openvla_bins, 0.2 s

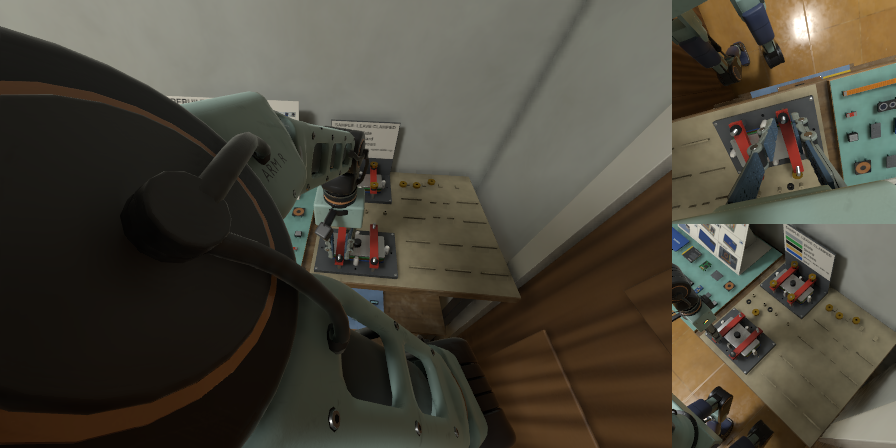R 8 66 589, 0 66 75, -100 -7 7, 26. Base. Head 0 49. Camera 559, 0 -66 -75

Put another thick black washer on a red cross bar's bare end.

124 104 136 128 125 125 48 128 128 128 128 128
